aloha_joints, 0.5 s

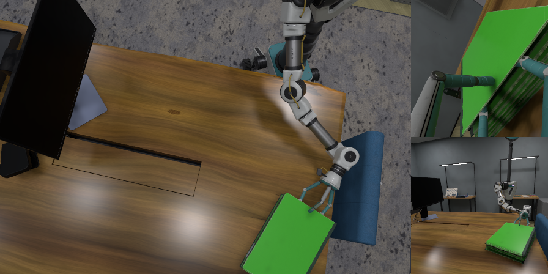R joints 59 12 -54 48 -34 -73 -85, 900 -331 95, 67 -71 -22, -15 16 -98, 62, tips 0 22 183, 35 29 200, -34 30 200. Torso joints 258. Base. Camera 796 -767 1418, -24 6 -97, 24 97 1
[1.023, 0.203, -0.936, 0.838, -0.595, -1.269, -1.489, 0.35, 0.000, 0.022, 0.183, 0.035, 0.029, 0.200, -0.034, 0.030, 0.200, 0.258, 0.000, 0.000, 0.000]

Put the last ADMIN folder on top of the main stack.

[1.021, 0.202, -0.939, 0.833, -0.600, -1.266, -1.481, 0.34, 0.000, 0.007, 0.192, 0.038, 0.031, 0.200, -0.039, 0.033, 0.200, 0.258, 0.000, 0.000, 0.000]
